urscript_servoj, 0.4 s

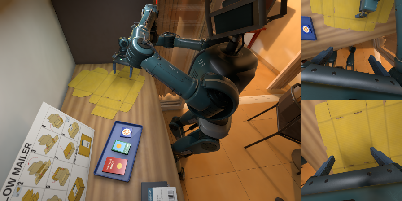R joints 80 12 -79 50 91 -83 -60, 600 -55 112, -3 27 -96, 99 10 0, 110. L joints 113 4 -88 81 112 -96 79, 412 -60 316, 0 0 -100, 0 -100 0, 110. Torso joints 408. Base. Camera 145 642 743, 21 -64 -74, -93 -37 6
servoj([1.4023, 0.2093, -1.3827, 0.8674, 1.5799, -1.4401, -1.0487]) # right
rq_move(0) # right
servoj([1.9670, 0.0613, -1.5413, 1.4101, 1.9540, -1.6826, 1.3761]) # left
rq_move(0) # left
set_torso([0.408])
set_base([0.000, 0.000, 0.0000])

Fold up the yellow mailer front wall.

servoj([1.4040, 0.2148, -1.3836, 0.8848, 1.5779, -1.4403, -1.0363]) # right
servoj([1.9701, 0.0689, -1.5385, 1.4245, 1.9556, -1.6812, 1.3837]) # left
set_base([0.022, -0.019, 0.0215])
